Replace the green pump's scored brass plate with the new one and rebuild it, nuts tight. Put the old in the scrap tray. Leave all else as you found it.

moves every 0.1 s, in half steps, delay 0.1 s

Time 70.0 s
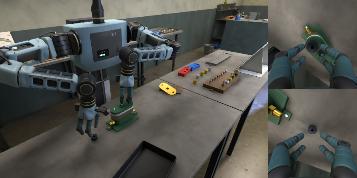C528 R452621383489599502481500402039t518472631i519527631m481526631r481473631e386542373 L490606422489599501487500401036t519526631i519474631m481475631r481525631e552560473

L508500521500642500500
L513500519500642500500
L516500515500642500500
L517498512500642500500
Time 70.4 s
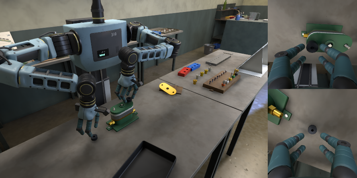C528 R452621383489599502481500402039t518472631i519527631m481526631r481473631e386542373 L492606425494599509417500444036t519526631i519474631m481475631r481525631e552557472

L519498508500642500500
L520498504500642500500
L521500500500642500500
L520500496501642498500
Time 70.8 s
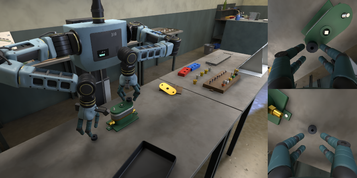C528 R452621383489599502481500402039t518472631i519527631m481526631r481473631e386542373 L496606426503599510403500525036t519526631i519474631m481475631r481525631e551553471

L517498493501640498500
L514498490500640500500
L510498486500642500500
L507498483500642500500
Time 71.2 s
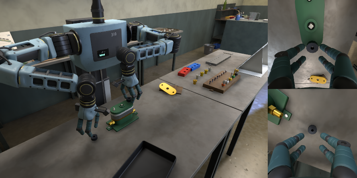C528 R452621383489599502481500402039t518472631i519527631m481526631r481473631e386542373 L498606424509599506445500584036t519526631i519474631m481475631r481525631e551550470

L503498484500642500500e502488501
L499500483500642500500e503496503
L498500485500620500500t500490500i500511500m500510500r500495500e503496503
L497500491498580499500
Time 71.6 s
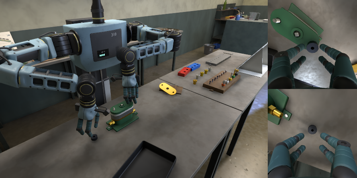C528 R452621383489599502481500402039t518472631i519527631m481526631r481473631e386542373 L499606420510599496534500594033t519524631i519475631m481476631r481525631e552548471

L499498498498540499500t500495500i500506500m500505500r500495500
Lt500501500m500504500r500495500
L499500502500504500500r500495500
Lt500494498i500510497m500507498r500494498
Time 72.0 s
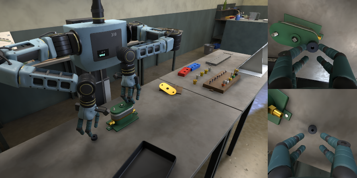C528 R452621383489599502481500402039t518472631i519527631m481526631r481473631e386542373 L499606419510599494550501586026t519522632i519480632m481483631r481518631e552547471

Lt500484494i500523491m500519492r500482492
Lt500476490i500533483m500529484r500472485
Lt500475488i500535480m500527483r500473484
L501498504500492500500t500475489i500536480m500520487r500480488
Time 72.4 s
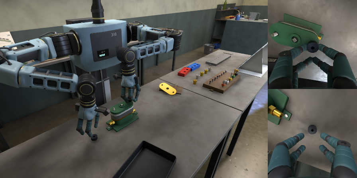C528 R452621383489599502481500402039t518472631i519527631m481526631r481473631e386542373 L499606419510599494550500586021t519519631i519482631m481496626r481507627e552547471

L501498509500452500500
L504496516500406500500m500519488
L502496521500372500500
L499496523500360500500
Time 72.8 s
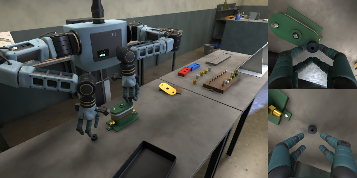C528 R452621383489599502481500402039t518472631i519527631m481526631r481473631e386542373 L499606421511599499509500600021t519519630i519482631m481496626r481506626e552548471

L493498523499356502500
L489498522499354502500
L486498519499354502500
L483496516500354500500
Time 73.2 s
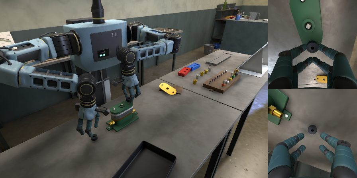C528 R452621383489599502481500402039t518472631i519527631m481526631r481473631e386542373 L498606425508599507430500572021t519519630i519482631m481496626r481506626e551551471

L479496513500356500500
L479498508500356500500
L478498504499356502500e500524506
L479498500499354502500e501528509
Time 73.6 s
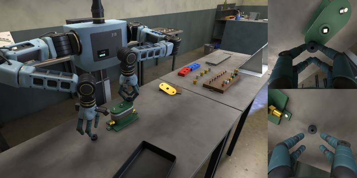C528 R452621383489599502481500402039t518472631i519527631m481526631r481473631e386542373 L494606426500599511400501494021t519518630i519481632m481496626r481506626e551554471

L481498494498354501500
L482498490498354501500
L485498487500356500500
L488498486499356502500
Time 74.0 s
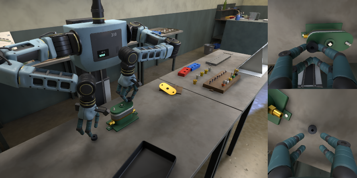C528 R452621383489599502481500402039t518472631i519527631m481526631r481473631e386542373 L491606425492599507432500427021t519518630i519481632m481496626r481506626e551558472

L493498483500356500500
L497498482499356502500
L503498482500354500500
L507498483500354500500e496520505
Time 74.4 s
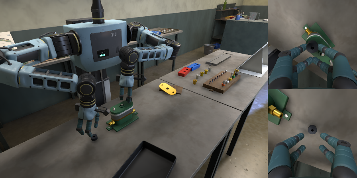C528 R452621383489599502481500402039t518472631i519527631m481526631r481473631e386542373 L490606421489599498522500402021t519518630i519481632m481496626r481506626e552561474

L510498486498354499500
L512496487498356499500
L516494490498356499500
L518494495499356502500
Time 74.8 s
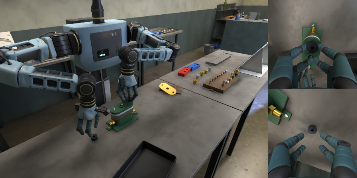C528 R452621383489599502481500402039t518472631i519527631m481526631r481473631e386542373 L492606418495599490588499453021t519518630i519481632m481496626r481506626e551564474

L521496500499354502500t500477490i500537479
L520496504499362502500
L513496504500402500500
hold
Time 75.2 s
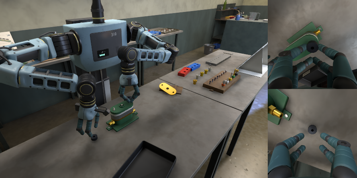C528 R452621383489599502481500402039t518472631i519527631m481526631r481473631e386542373 L496605417503599489595500530021t519518630i519481632m481496626r481506626e549567474

hold
L501498502
hold
R499494502t500494500i500506500m500507500r500494500 L501496502
R499476502t500484500i500516500m500517500r500484500 L501482504
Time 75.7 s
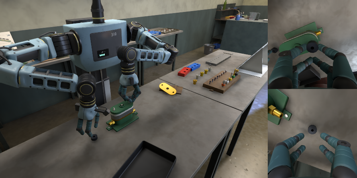C528 R452621383489599502481500402040t518472631i519528631m481527631r481472631e386542373 L496605417504599490593500537021t519518630i519481632m481496626r481506626e549567474

R501454504500502500500t500485500 L503466509500508500500
R508432509501514498500 L516460524500532500500
R516420517499530498500 L531466541500560500500e547462537
R531420530499556498500 L548480561500590500500e564462565
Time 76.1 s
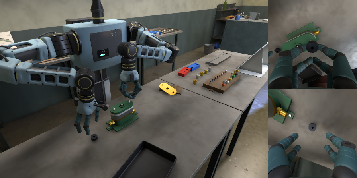C528 R453611384490599503474500404069t518457631i519542631m481542631r481458631e384541374 L498599420503599489598500522021t519518630i519481632m481496626r481506626e552564476

R545430543497582497500 L559492572500610500500
R559448553497604497500 L566510579500620500500
R564468559497618497500 L565526576501618498500
R567484562497626497500e570468475 L552546564501598498500
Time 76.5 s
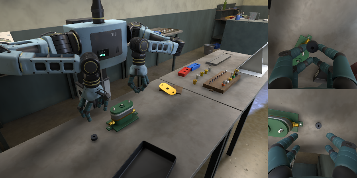C528 R462601392494600505427499432070t518457631i519543631m481543631r481457631e392537371 L509600433495599489590500457021t519518630i519481632m481496626r481506626e563560493

R567494562495628496500 L535560548502572499500
R567498562494630498500 L522570532502544499500
R567500562494630498500 L511576518500526500500
R567500562494630498500 L505578510500512500500
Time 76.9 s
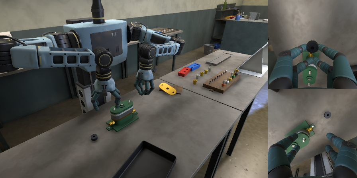C528 R474600402499600504400499502070t518457631i519543631m481543631r481457631e407532367 L514612439492599492570500429021t519518630i519481632m481496626r481506626e565563503

R567500562494626500500e611474498 L503580505
R558508557496610501500e601480504 L501576502
R547516546496590501500e588488508 L499572502
R529516530498558499500e553498506 L499558502
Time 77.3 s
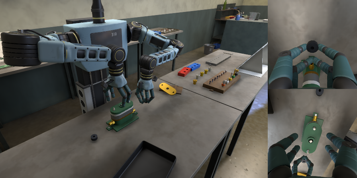C528 R484602412500600500423500564070t518457631i519543631m481543631r481457631e425528368 L514625439492599492569500427021t519518630i519481632m481496626r481506626e564569505

L498540501t500483494i500529486m500515492r500485492
L498520501t500494498i500511496m500505497r500495497
Lt500501500i500499500m500499500r500501500
L498502501t500503500i500497500m500497500r500503500
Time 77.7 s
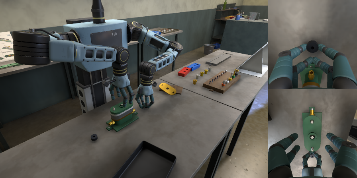C528 R486603413500600500432500573070t518457631i519543631m481543631r481457631e428528368 L514631439492599492569500427023t519520631i519480632m481495627r481507627e563571505

Lt500505500i500495500m500495500r500505500
Lt500509500i500492500m500485503r500513503
Li500494499m500483503r500515503
Lt500503500m500484503r500513503
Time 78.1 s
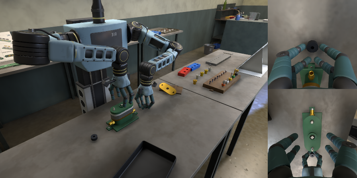C528 R486603413500600500432500573070t518457631i519543631m481543631r481457631e428528368 L514631439492599492569500428038t519528631i519474632m481484629r481517629e563571505

Li500499499m500490502r500509502
hold
Lm500497501r500503501
hold
hold
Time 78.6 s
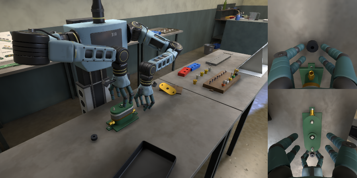C528 R486603413500600500432500573070t518457631i519543631m481543631r481457631e428528368 L514631439492599492569500428039t519528631i519473631m481474631r481526631e563571505

Lr500501500
L499496502m500499500
L499480502
L499460502
L498446501
L498446501
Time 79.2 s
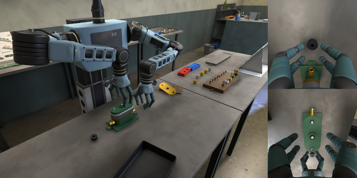C528 R486603413500600500432500573070t518457631i519543631m481543631r481457631e428528368 L514626439492599492569500428039t519528631i519473631m481473631r481527631e564569505

L498462501
L499480502
hold
hold
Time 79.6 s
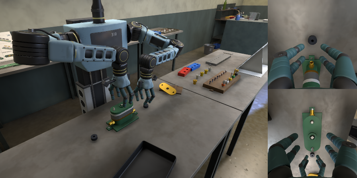C528 R486603413500600500432500573070t518457631i519543631m481543631r481457631e428528368 L514621439492599492569500428039t519528631i519473631m481473631r481527631e564567505

hold
hold
hold
R498500501 L498500499
hold
R498500499
L498500501
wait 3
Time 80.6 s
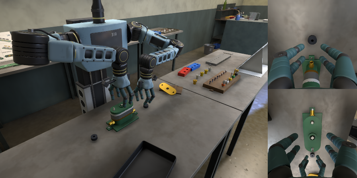C528 R486603413500600500432500573070t518457631i519543631m481543631r481457631e428528368 L514621439492599492569500428039t519528631i519473631m481473631r481527631e564567504

R498516501
R497534503
R497554503
R498560501
R498554501
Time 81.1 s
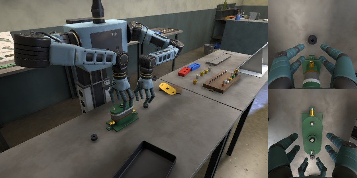C528 R486609413500600500432500573070t518457631i519543631m481543631r481457631e429532368 L514621439492599492569500428039t519528631i519473631m481473631r481527631e564567504

R498540501
R498524501
R499512502
R499506502
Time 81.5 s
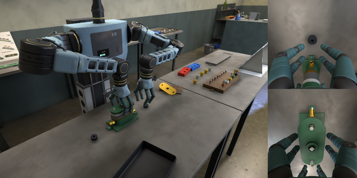C528 R486616413500600500431500573070t518457631i519543631m481543631r481457631e431535367 L514621439492599492569500428039t519528631i519473631m481473631r481527631e564567504

hold
hold
Rt500505500i500496500m500495500r500506500
hold
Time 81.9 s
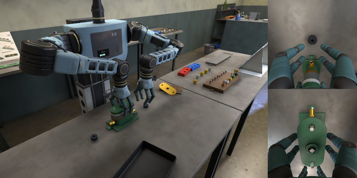C528 R486617413500600500432500573070t518457631i519543631m481543631r481457631e431535367 L514621439492599492569500428039t519528631i519473631m481473631r481527631e564567504

Rt500505500i500496500m500495500
Rt500505500i500496500m500495500r500505500
Rt500505500i500496500m500495500r500505500
Rt500505500i500495500m500495500r500505500
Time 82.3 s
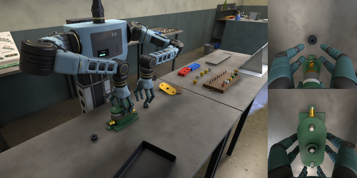C528 R486617413500600500432500573060t518463631i519539631m481538631r481463631e431535367 L514621439492599492569500428039t519528631i519473631m481473631r481527631e564567504

Rt501500500i500495500m500495500r500499500
Rt500499500i500495500m500500499r500499500
Rt500505499i500494499m500494499r500507499
Rt500515497i500482496m500481496r500522496
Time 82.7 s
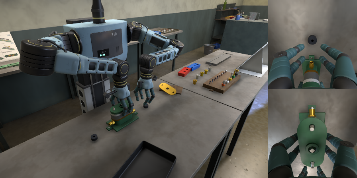C528 R486617413500600500431500573056t519463631i519535632m481536631r481463631e431535367 L514621439492599492569500428039t519528631i519473631m481473631r481527631e564567504

Rt500523495i500471492m500470492r500534491
Rt500524494i500467490m500467490r500535489
Rm500467490
Rt500522495m500466490
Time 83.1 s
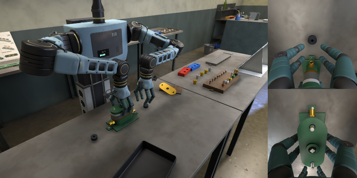C528 R486617413500600500432500573051t519466630i519534631m481534631r481466631e431535367 L514621439492599492569500428039t519528631i519473631m481473631r481527631e564567504

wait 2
R497480503
R497460503
R499438502
R499426502e484462504
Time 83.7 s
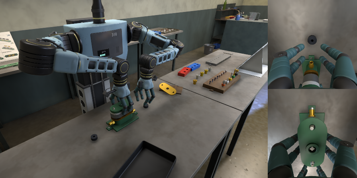C528 R486614413500600500432500573051t519467630i519534631m481534631r481466631e430534367 L514621439492599492569500428039t519528631i519473631m481473631r481527631e564567504

R499422502e486460506
R498412499 L499496502
R494418486 L499478502
R492432466 L498454501
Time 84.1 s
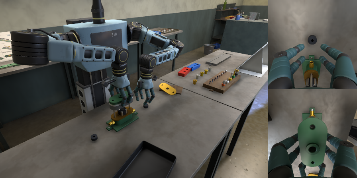C528 R486599412500600500432500573051t519467630i519534631m481534631r481467631e426527368 L514620439492599492569500428039t519528631i519473631m481473631r481527631e564567504

R483456432 L489430497
R478476401 L481418486501502498500
R472488381 L465420471503502497500
R468496371 L447430455504500495500e476470407
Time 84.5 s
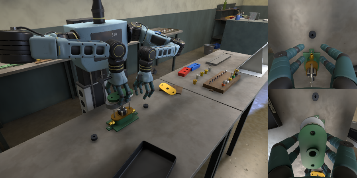C528 R483594398500600500431500573051t519467630i519534631m481534631r481467631e413528367 L512607437493599492568499427039t519528631i519473631m481473631r481527631e564563499

R466498371 L425450437506500494500e456472382
R468496371 L410468425506500494500
R469496374 L402484418507500492500
R471500376498500501500 L404496418507500492500
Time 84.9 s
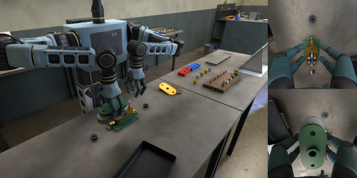C528 R478595378500600501431499573051t519467630i519534631m481534631r481467631e404531368 L500601426496600496569500427039t519528631i519473631m481473631r481527631e559559483

R474518394 L418508431
R479536416e494512500 L440516450501500496500
R489554448e501514498 L466514473
R496564472e507514496 L486508492498500499500
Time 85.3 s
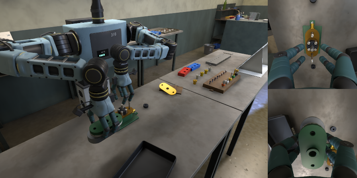C528 R474601358499600501431499573051t519467630i519534631m481534631r481467631e399535368 L486603413500600500569500427039t519528631i519473631m481473631r481527631e543557464

R499572491e512516495
R500574500
R499576504 L501500504
R499574504
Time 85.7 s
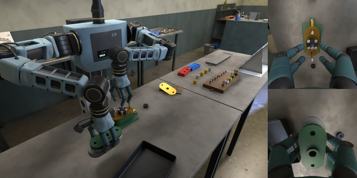C528 R474615357499600500431499573051t519467630i519534631m481534631r481467631e401538368 L486603413500600500569499427039t519528631i519473631m481473631r481527631e542558464

R499570504
R501560504
R501542504
R500532506t500516496i500475493m500474493r500526493
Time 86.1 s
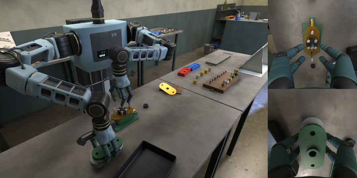C528 R474627356499600500431499573051t519467630i519534631m481534631r481467631e404541367 L486603413500600499569499427039t519528631i519473631m481473631r481527631e543558464

Rt500506500i500491499m500491499r500509499
Rt500499500i500501500m500501500r500499500
R499498504t500497500i500503500m500503500r500497500
Rt500495500i500505500m500505500r500495500
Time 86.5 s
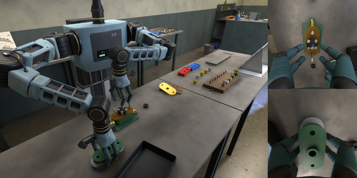C528 R474630357500600500431500573056t519464631i519536631m481536631r481464631e405543367 L486603413500600499569499427039t519528631i519473631m481473631r481527631e543558464

Rt500491500i500509500m500509500r500491500
Rt500493500i500507500m500507500
Rt500496500i500504500m500504500r500495500
Rr500499500
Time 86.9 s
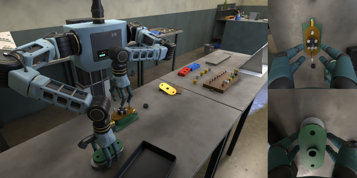C528 R474630357500600500431500573070t519457631i519543631m481543631r481457631e405543367 L486603413500600499569499427039t519528631i519473631m481473631r481527631e543558464

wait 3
R499496502
R499482502
R499466502
R501450504
R501440504
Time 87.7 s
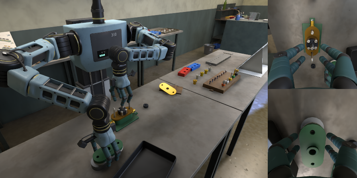C528 R473626357500600500431500573070t519457631i519543631m481543631r481457631e403541367 L486603413500600499569499427039t519528631i519473631m481473631r481527631e543558464

R501440504
R499448502
R499466502
hold
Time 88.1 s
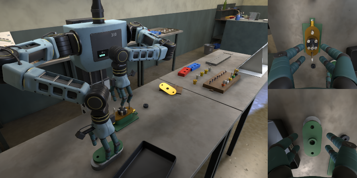C528 R473617357500600500431500573070t519457631i519543631m481543631r481457631e401539368 L486603413500600499569499427039t519528631i519473631m481473631r481527631e543558464

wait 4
R501498504
L501498504
hold
hold
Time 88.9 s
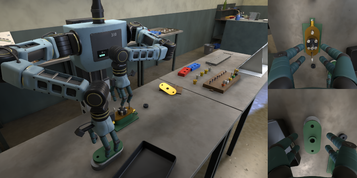C528 R474616357500600500431500573070t519457631i519543631m481543631r481457631e401539368 L486603413500600499568499427039t519528631i519473631m481473631r481527631e543558464

hold
L501518504
L501540504502500501500
L501562504
